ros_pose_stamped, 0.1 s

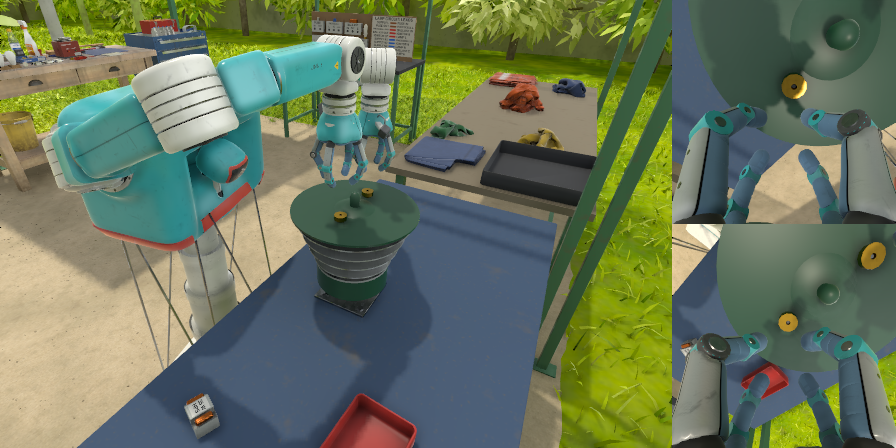R 426 -62 359, 1 0 -100, 99 -13 1, 44, tips 0 -29 123, 29 0 123, 0 29 123, -29 0 123. L 452 102 322, -1 1 -100, -30 -96 0, 44, tips 0 29 123, 28 0 123, 0 -28 123, -28 0 123. Base. Camera 630 -704 679, -26 80 -54, 95 31 1
right_pose: {position: {x: 0.4259, y: -0.0618, z: 0.3591}, orientation: {x: 0.750, y: 0.661, z: 0.003, w: 0.002}}
right_gripper: {position: 0.0437}
right_thumb: {thumb_x: 0.0000, thumb_y: -0.0286, thumb_z: 0.1229}
right_index: {index_x: 0.0285, index_y: 0.0000, index_z: 0.1232}
right_middle: {middle_x: 0.0000, middle_y: 0.0285, middle_z: 0.1232}
right_ring: {ring_x: -0.0285, ring_y: 0.0000, ring_z: 0.1232}
left_pose: {position: {x: 0.4516, y: 0.1024, z: 0.3219}, orientation: {x: -0.989, y: 0.149, z: 0.004, w: 0.002}}
left_gripper: {position: 0.0437}
left_thumb: {thumb_x: 0.0000, thumb_y: 0.0287, thumb_z: 0.1231}
left_index: {index_x: 0.0285, index_y: 0.0000, index_z: 0.1228}
left_middle: {middle_x: 0.0000, middle_y: -0.0285, middle_z: 0.1228}
left_ring: {ring_x: -0.0285, ring_y: 0.0000, ring_z: 0.1228}
base: {forward: 0.0000, left: 0.0000, turn_left: 0.000}

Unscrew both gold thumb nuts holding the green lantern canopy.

right_pose: {position: {x: 0.4249, y: -0.0608, z: 0.3456}, orientation: {x: 0.794, y: 0.607, z: 0.002, w: 0.002}}
right_gripper: {position: 0.0435}
right_thumb: {thumb_x: 0.0000, thumb_y: -0.0287, thumb_z: 0.1229}
right_index: {index_x: 0.0285, index_y: 0.0000, index_z: 0.1235}
right_middle: {middle_x: 0.0000, middle_y: 0.0285, middle_z: 0.1235}
right_ring: {ring_x: -0.0285, ring_y: 0.0000, ring_z: 0.1235}
left_pose: {position: {x: 0.4487, y: 0.0893, z: 0.3165}, orientation: {x: -0.989, y: 0.149, z: 0.004, w: 0.002}}
left_gripper: {position: 0.0441}
left_thumb: {thumb_x: 0.0000, thumb_y: 0.0288, thumb_z: 0.1226}
left_index: {index_x: 0.0291, index_y: 0.0000, index_z: 0.1227}
left_middle: {middle_x: 0.0000, middle_y: -0.0291, middle_z: 0.1227}
left_ring: {ring_x: -0.0291, ring_y: 0.0000, ring_z: 0.1227}
